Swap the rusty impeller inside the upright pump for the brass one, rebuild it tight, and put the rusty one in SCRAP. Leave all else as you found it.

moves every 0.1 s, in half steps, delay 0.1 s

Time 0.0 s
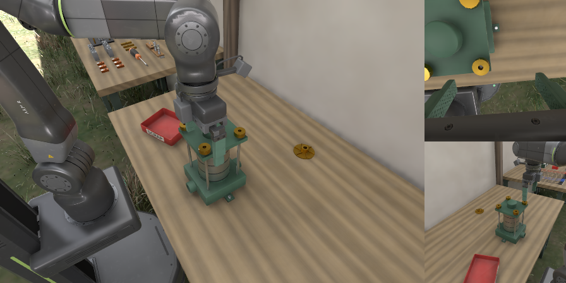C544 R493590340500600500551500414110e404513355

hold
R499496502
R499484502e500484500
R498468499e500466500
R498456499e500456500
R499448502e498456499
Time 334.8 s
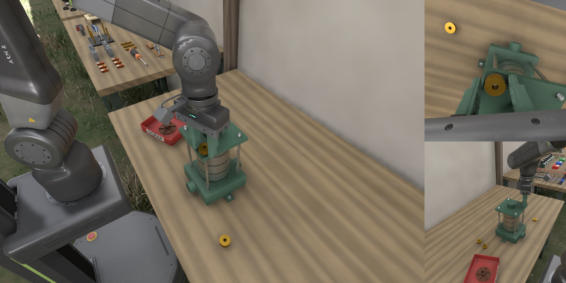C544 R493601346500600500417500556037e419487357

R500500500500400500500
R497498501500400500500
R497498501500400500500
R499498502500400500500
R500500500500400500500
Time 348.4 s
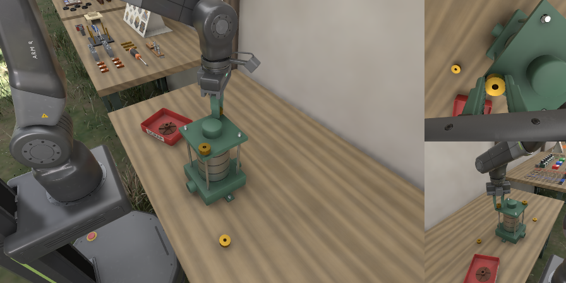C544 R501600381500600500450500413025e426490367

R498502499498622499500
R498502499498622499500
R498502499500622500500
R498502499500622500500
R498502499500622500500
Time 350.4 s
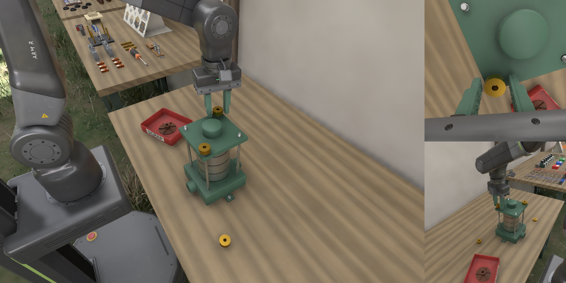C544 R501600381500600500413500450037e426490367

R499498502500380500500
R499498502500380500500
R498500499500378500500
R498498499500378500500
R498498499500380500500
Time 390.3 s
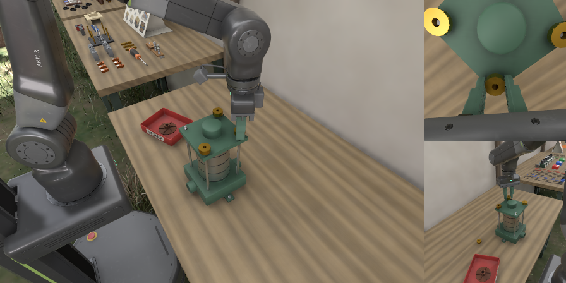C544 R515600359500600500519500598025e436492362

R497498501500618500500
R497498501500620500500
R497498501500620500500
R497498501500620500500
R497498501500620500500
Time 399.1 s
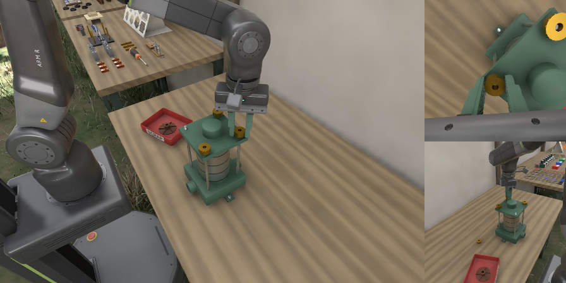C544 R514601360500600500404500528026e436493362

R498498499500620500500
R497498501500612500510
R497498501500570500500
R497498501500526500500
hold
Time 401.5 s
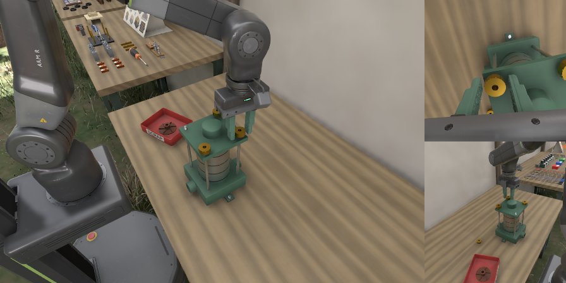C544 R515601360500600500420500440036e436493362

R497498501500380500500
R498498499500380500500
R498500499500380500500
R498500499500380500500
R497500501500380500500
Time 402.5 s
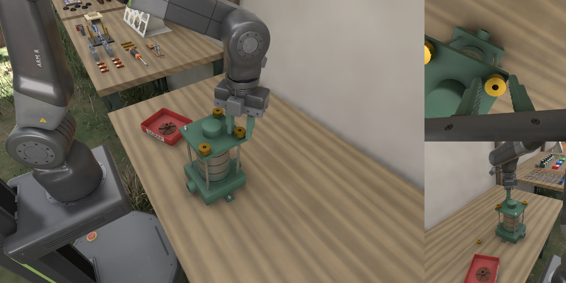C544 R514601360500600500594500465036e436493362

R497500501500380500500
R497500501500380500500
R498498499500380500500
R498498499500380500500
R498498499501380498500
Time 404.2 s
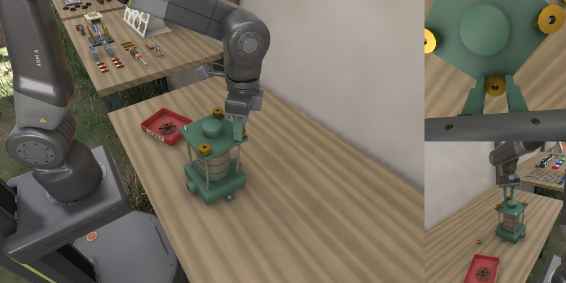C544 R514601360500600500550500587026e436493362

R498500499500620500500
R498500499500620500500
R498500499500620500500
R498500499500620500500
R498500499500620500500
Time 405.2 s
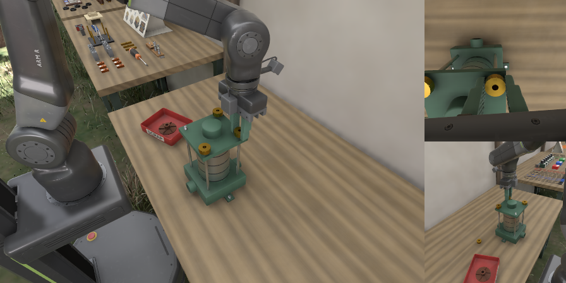C544 R514601360500600500548500412026e436492362

R497500501500620500500
R497500501500620500500
R497500501500620500500
R497500501500620500500
R497500501500620500500
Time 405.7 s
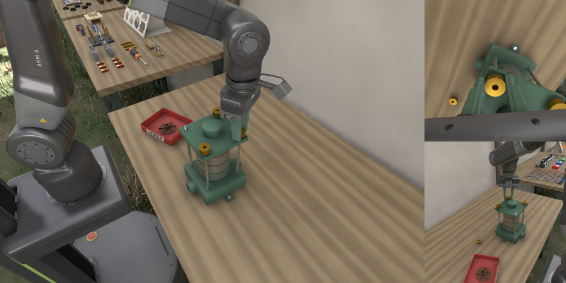C544 R514601359500600500433500426026e436493362

R497500501500620500500
R497500501500620500500
R497500501500620500500
R497500501500620500500
R497500501500622500500
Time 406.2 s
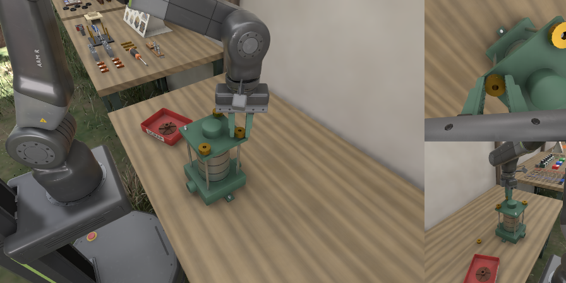C544 R514601359500600500404500528026e436493362

R497500501500622500500
R499500502500612500511
R499500502500570500500
R499500502501526498500
hold
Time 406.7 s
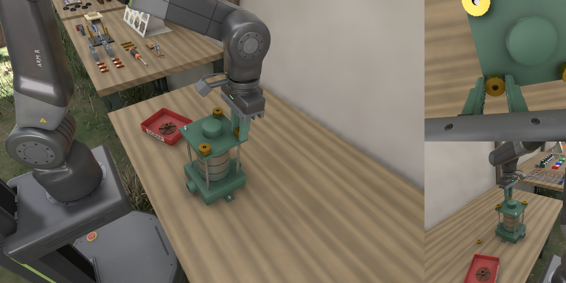C544 R514601359500600500459500591026e436493362

hold
R498498499
hold
hold
hold
R497498501500454500500
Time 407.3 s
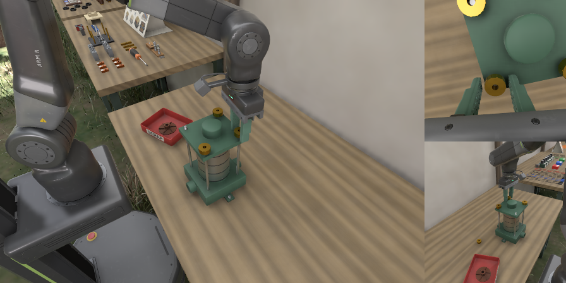C544 R514601360500600500461500592037e436493362

R497498501500410500500
R498500499500394500500
R498500499500392500500
R498498499500392500500
R497498501500392500500
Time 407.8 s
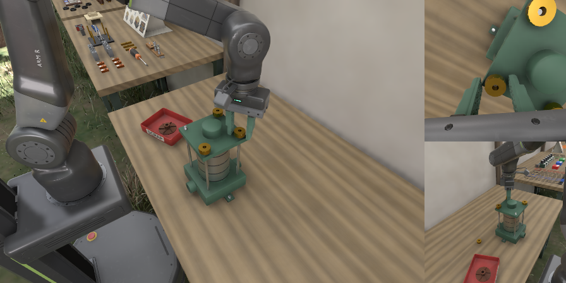C544 R514601359500600500406500533037e436493362

R497498501500392500500
R497500501500390500500
R498500499500390500500
R498498499500392500500
R497498501500392500500
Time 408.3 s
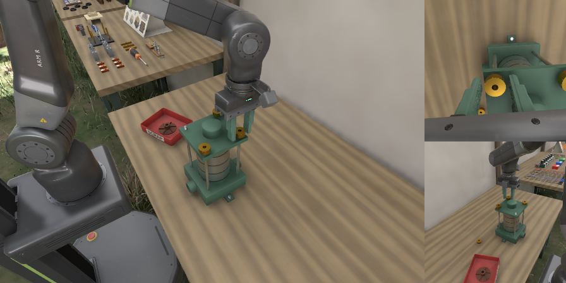C544 R514601359500600500429500430037e436493362

R497498501500392500500
R499500502500392500500
R500498500500392500500
R498498499500392500500
R498498499500392500500
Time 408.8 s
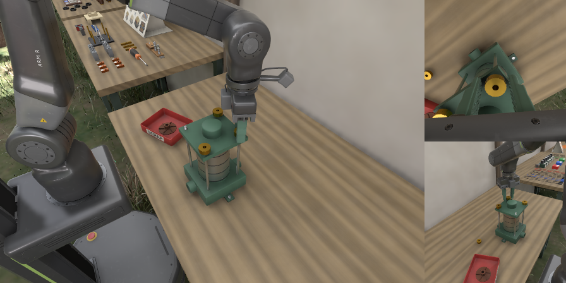C544 R515601360500600500512500401037e436493362

R497500501500392500500
R497500501500392500500
R497498501500390500500
R498498499500398500463
R498498499500436500500
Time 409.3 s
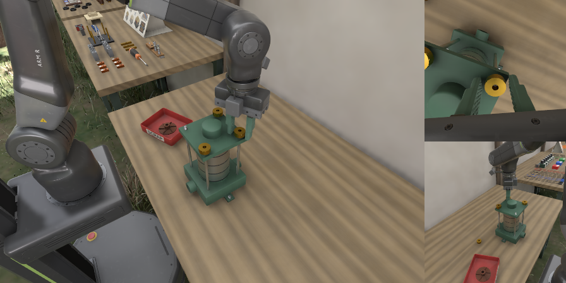C544 R514601360500600500594500465037e436493362

hold
hold
hold
hold
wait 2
R497500501501546498500
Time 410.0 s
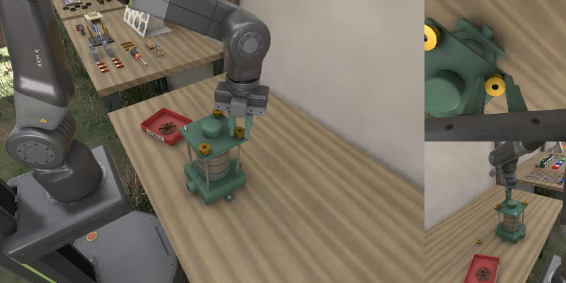C544 R514601359500600500597500474025e436493362

R497500501501592498500
R497500501500608500500
R497500501500610500500
R497500501500612500500
R498498499500612500500
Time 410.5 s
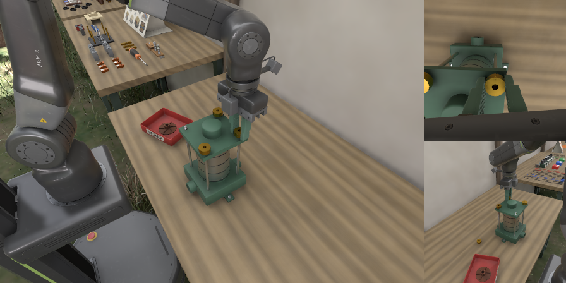C544 R514601359500600500545500411025e436493362

R498498499500610500500
R498498499500610500500
R498498499500610500500
R498498499500612500500
R498498499500612500500
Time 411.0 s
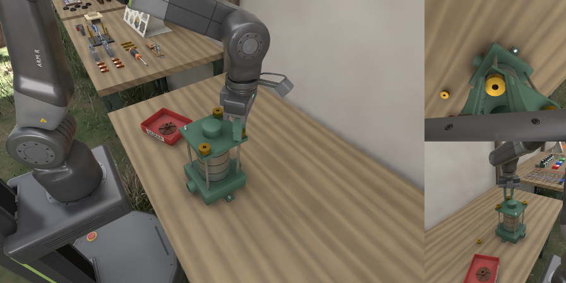C544 R514601360500600500455500411025e436493362

R498498499500610500500
R498498499500610500500
R498498499500604500500
R498498499500568500500
hold
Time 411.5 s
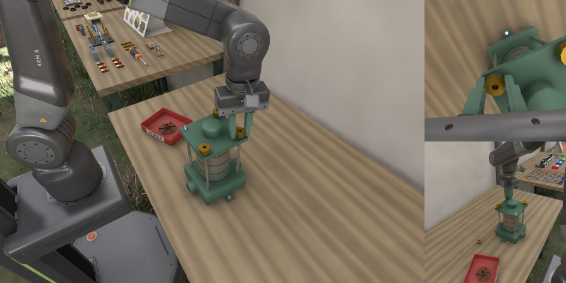C544 R514601360500600500400500495025e436493362

R497498501500508500500
hold
hold
R498498499500542500500
R498498499500582500500
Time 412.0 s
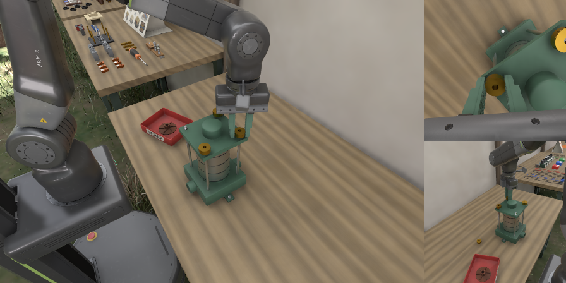C544 R514601360500600500401500510025e436493362

R498498499500596500500
R497498501500592500500
R497498501500560500500
hold
hold
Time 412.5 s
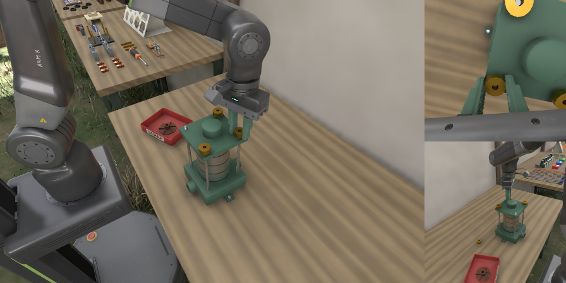C544 R514601360500600500424500565027e436493362

hold
hold
hold
hold
hold
R496498500500500500519
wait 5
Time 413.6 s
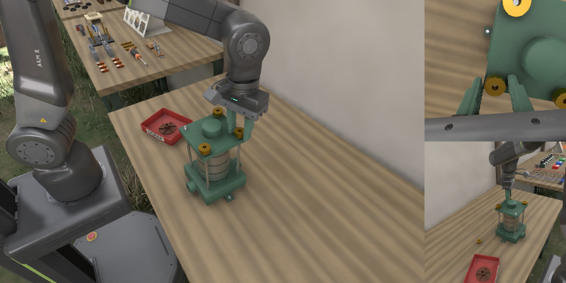C544 R514601359500600500424500565045e436492362

R500492500
R500476500
R495460511500484500500
R490446529500456500500
R485450551500436500500
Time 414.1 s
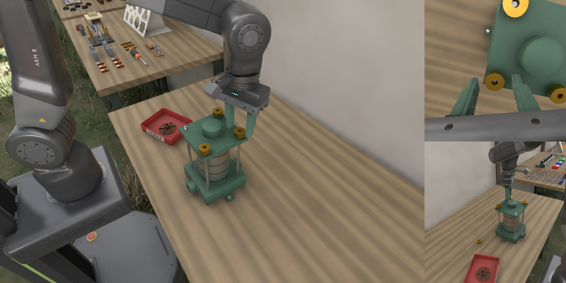C544 R514595361500600500419500558045e432491362

R478470570500428500500
R475488584500422500500
R473498596500416500500
R472504604500410500500
R469512605502406501500
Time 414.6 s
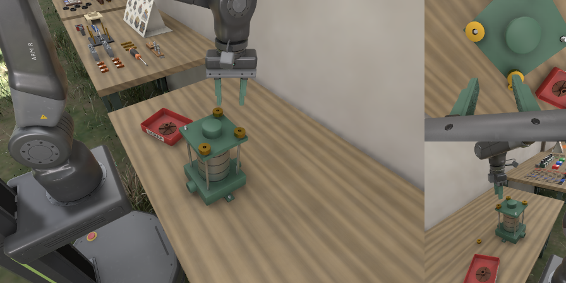C544 R509590380500600499400500498045e427490366

R472528600502406501500
R475548593502406501500
R477566580502406501500
R481582564503406499500
R485594546503404499500
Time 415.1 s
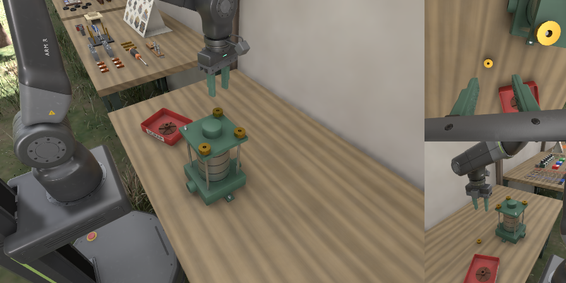C544 R501602407500600500446499416045e431493379

R490602533500404500500
R494604521500406500500
R495604511500408500500
R496592504503418499500
R497572501503436499500
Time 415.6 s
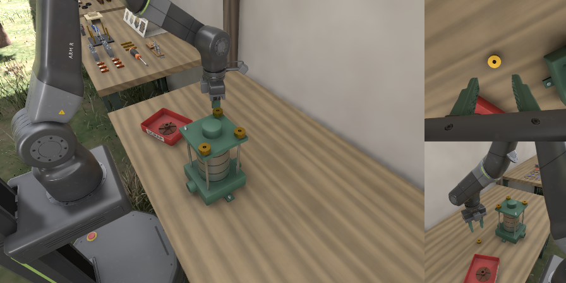C544 R499627414500600499522499402045e441501390

R499544497500460500500
R499518497500482500500
hold
hold
hold
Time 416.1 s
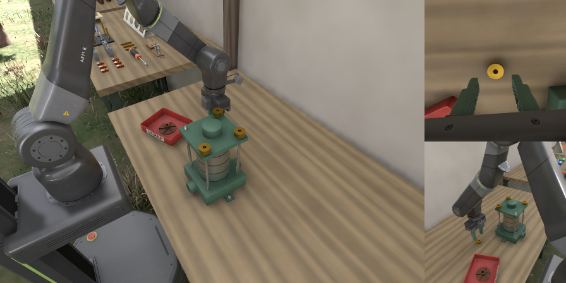C544 R499638414500600500553500415045e447506394

hold
hold
R501500498
hold
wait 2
R498522499
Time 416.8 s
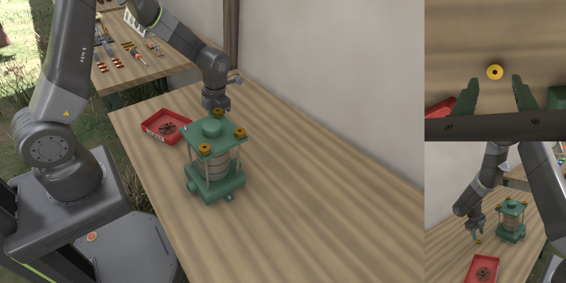C544 R499638414500600500553500415045e447506394

R498546499
R497556501
R497548501500500500460
R498528499500500500460
R499508497501500498460
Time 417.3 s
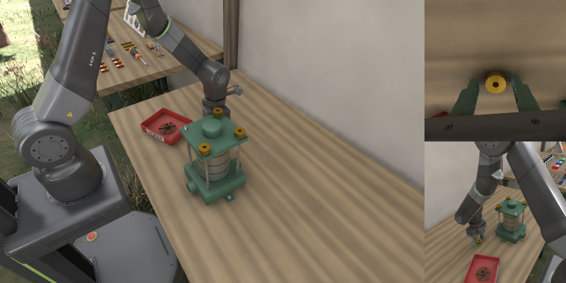C544 R499650415499600500553500415045e453512399

hold
R498498499500500500500
hold
R498500499500500500469
hold
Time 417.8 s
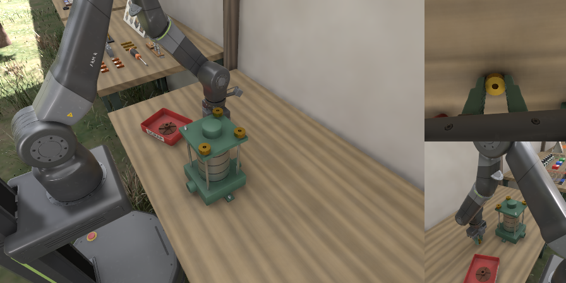C544 R499650414500600500553500415025e454512399

hold
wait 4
R498478499500484500500
R498454499500464500500
R498424499500442500500
R499406497500428500500
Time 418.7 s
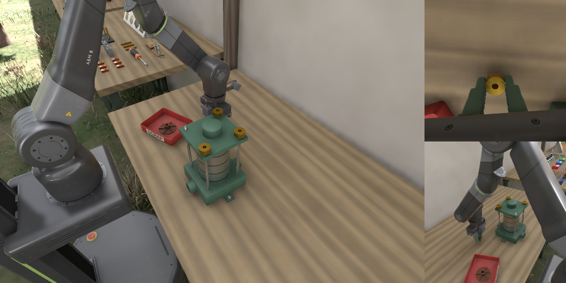C544 R499641414500600500572500431025e449507395

R497396492500420500500
R494394486500416500500
R492396480500416500500
R489398474500416500500
R485402463498416499500
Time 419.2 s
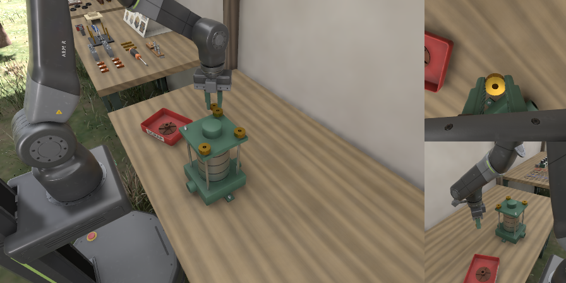C544 R498613410500600501600500501025e433495382

R479408453498416499500
R473418439500416500500
R469430428500416500500
R466446418500416500500
R461460413499416502500
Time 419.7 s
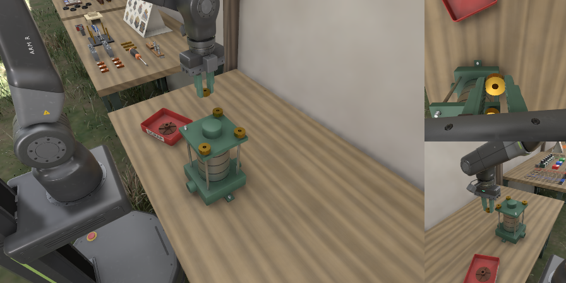C544 R492594396500600501576499565025e419488369

R460476410497420501500
R463490414498424499500
R466506420500428500500
R470520431500434500500
R480532452498446499500
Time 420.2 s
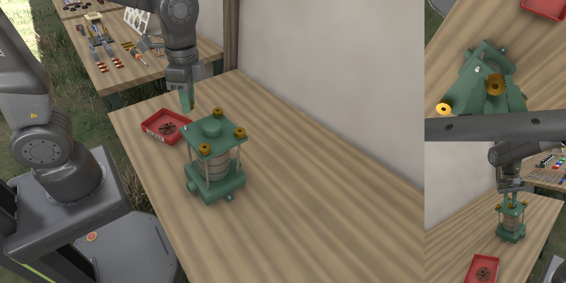C544 R481592371500600501509499600025e403485358

R487538473498458499500
R494526490499474502500
R499508497
hold
hold
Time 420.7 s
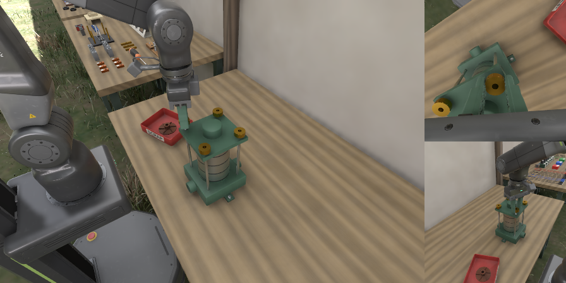C544 R480597367500600500488500599025e405485358

hold
R499500502
R499502502
R499504502
R500506500
R500508500
R500508500
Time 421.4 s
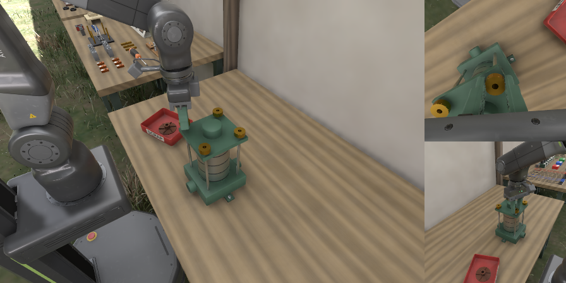C544 R480599368499600500488500599025e406485358

R499506502
R499506502
R499504502
hold
hold
R499504502500550500500
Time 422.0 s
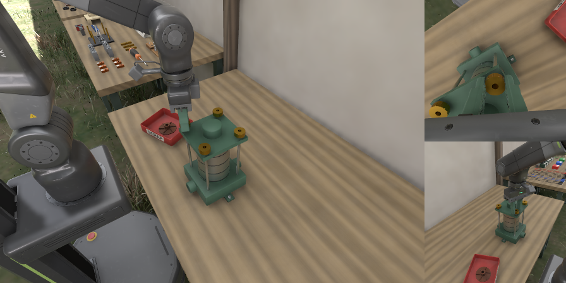C544 R480599368500600500488500599025e407485359

R499504502500600500500
R499504502500620500500
R500504500500622500500
R500504500500622500500
R500504500500622500500
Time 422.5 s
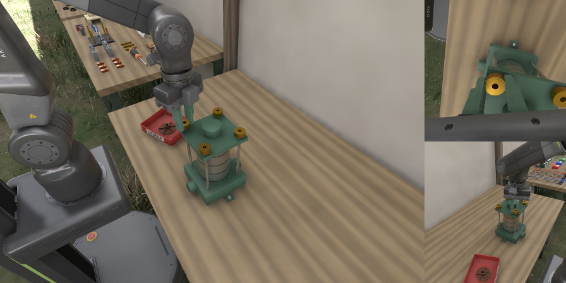C544 R480599368500600500579500561025e407485358

R500504500500622500500
R500504500500622500500
R498504499500622500500
R498504499500622500500
R497504501500622500500
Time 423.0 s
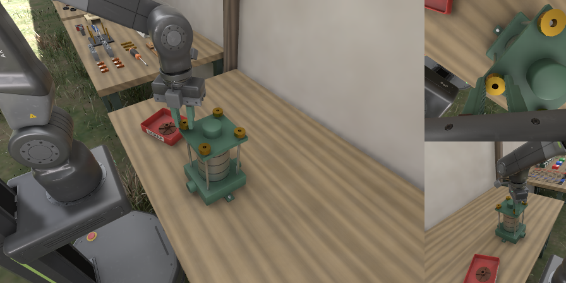C544 R480599368500600500594500466025e406485358

R497504501500622500500
R497504501500622500500
R497504501499620502500
R497504501500620500500
R497504501500622500500
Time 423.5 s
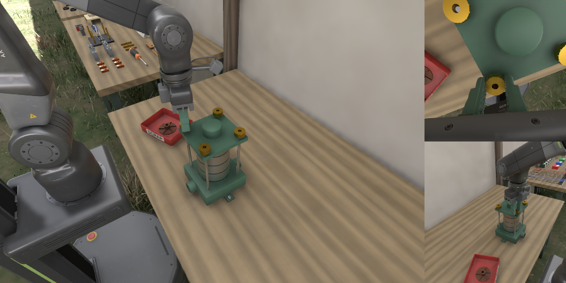C544 R480600368500600500511500401025e406485358

R497504501500622500500
R497504501500622500500
R497504501502622501500
R497504501502622501500
R497504501500622500500
